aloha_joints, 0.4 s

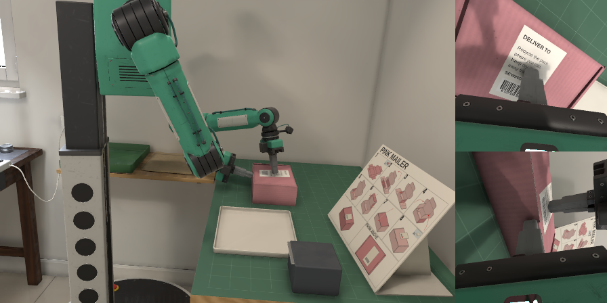R joints 26 -4 -96 72 -45 -95 17, 456 114 65, 95 -18 -27, 27 -5 96, 0. L joints 18 12 -32 95 23 -90 43, 550 92 91, 16 -17 -97, 15 -97 20, 0. Torso joints 795. Base. Camera 134 -1263 577, 16 94 -29, 99 -15 5
[0.308, 0.203, -0.551, 1.657, 0.395, -1.578, 0.751, 0.00, 0.455, -0.071, -1.679, 1.256, -0.783, -1.658, 0.300, 0.00, 0.795, 0.000, 0.000, 0.000]

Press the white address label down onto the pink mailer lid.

[0.235, 0.232, -0.554, 1.737, 0.390, -1.597, 0.771, 0.00, 0.459, -0.069, -1.674, 1.257, -0.778, -1.655, 0.297, 0.00, 0.794, 0.000, 0.000, 0.000]
